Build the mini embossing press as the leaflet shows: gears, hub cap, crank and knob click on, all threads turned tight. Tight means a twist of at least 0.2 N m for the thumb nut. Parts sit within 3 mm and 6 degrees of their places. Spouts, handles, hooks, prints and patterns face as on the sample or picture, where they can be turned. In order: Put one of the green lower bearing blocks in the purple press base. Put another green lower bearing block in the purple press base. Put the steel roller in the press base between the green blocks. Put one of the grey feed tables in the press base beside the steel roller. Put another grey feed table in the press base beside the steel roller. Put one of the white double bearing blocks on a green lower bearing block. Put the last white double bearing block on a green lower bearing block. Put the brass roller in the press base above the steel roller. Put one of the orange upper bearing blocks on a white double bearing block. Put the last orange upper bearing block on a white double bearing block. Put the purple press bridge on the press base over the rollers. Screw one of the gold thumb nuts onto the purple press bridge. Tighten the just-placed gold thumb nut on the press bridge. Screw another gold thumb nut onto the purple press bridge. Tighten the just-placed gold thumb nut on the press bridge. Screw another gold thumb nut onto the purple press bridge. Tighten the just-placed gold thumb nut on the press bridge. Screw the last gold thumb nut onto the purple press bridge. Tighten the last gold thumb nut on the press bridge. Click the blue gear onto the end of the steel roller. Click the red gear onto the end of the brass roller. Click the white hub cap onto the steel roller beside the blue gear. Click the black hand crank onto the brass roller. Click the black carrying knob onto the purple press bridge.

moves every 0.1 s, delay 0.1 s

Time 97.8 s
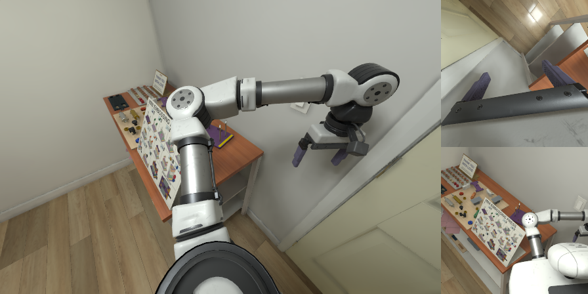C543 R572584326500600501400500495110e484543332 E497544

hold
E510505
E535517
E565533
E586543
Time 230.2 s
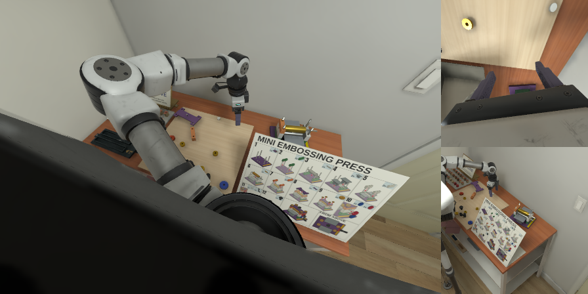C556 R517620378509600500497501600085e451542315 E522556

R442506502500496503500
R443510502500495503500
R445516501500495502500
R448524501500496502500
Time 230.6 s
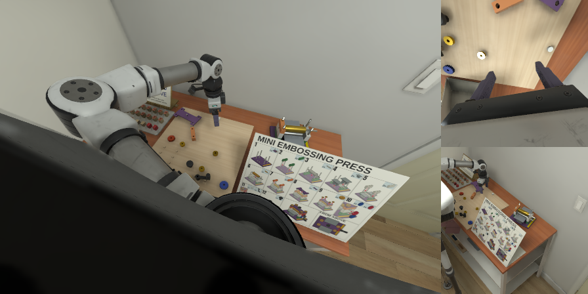C556 R493623378505600500490501600085e441546306 E522556

R451530501500496503500
R457533501500496503500
R464533501500496502500
R474526501500497502500
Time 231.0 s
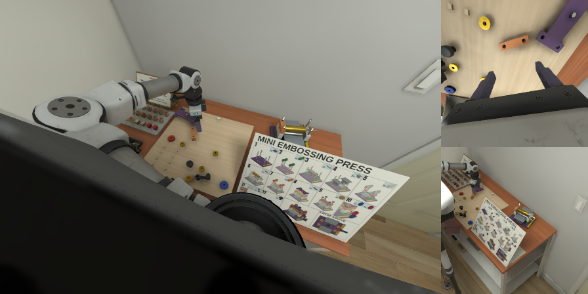C556 R473634378502600500484501599085e435551301 E522556

R483517500500498502500
R492508500
R497503500
hold
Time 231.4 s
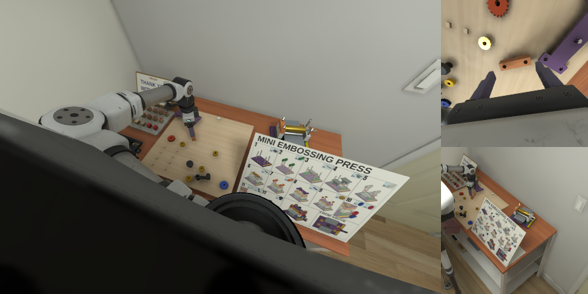C556 R465642378500600499481501598085e434555300 E522556

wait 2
R501508500
R501516500501499500500
R501521500
R500520500
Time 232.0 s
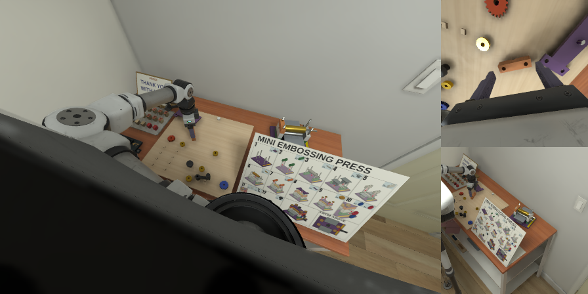C556 R465645379500600500481500598085e434557300 E522556

R500518500
R500515500e499513502
R500510500e499510501
Re500504501
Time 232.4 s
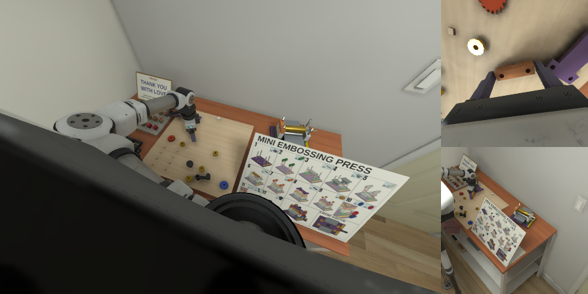C556 R465653379500600500480500598085e434561301 E522556

hold
R500499500500500500477
hold
hold
